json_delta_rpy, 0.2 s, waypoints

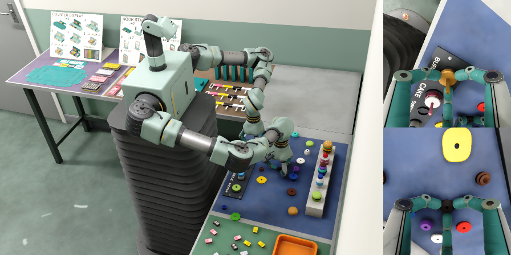R 485 70 2, 0 0 -100, -50 87 0, 26, tips 0 -21 133, 18 10 133, -18 10 133. L 341 180 15, 0 0 -100, 50 86 0, 29, tips 0 24 133, 20 -10 133, -20 -9 132. Base. Camera 732 -1162 1262, -36 70 -62, 92 37 -11

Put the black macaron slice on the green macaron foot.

{"right": {"position": {"x": 0.2, "y": 0.0, "z": -0.1}, "rotation": {"roll": -0.1, "pitch": -0.1, "yaw": -0.4}, "grip": 0.06, "thumb": {"thumb_x": 0.0, "thumb_y": 6.3, "thumb_z": -4.3}, "index": {"index_x": -11.8, "index_y": -6.5, "index_z": -7.0}, "middle": {"middle_x": 11.4, "middle_y": -6.7, "middle_z": -7.1}}, "left": {"position": {"x": 0.0, "y": 0.2, "z": -0.8}, "rotation": {"roll": 0.1, "pitch": 0.0, "yaw": -0.4}, "grip": 0.10, "thumb": {"thumb_x": 0.0, "thumb_y": -12.0, "thumb_z": -7.0}, "index": {"index_x": -13.0, "index_y": 8.0, "index_z": -9.0}, "middle": {"middle_x": 13.0, "middle_y": 8.0, "middle_z": -9.0}}, "base": {"forward": 0.5, "left": 0.2, "turn_left": 0.0}}
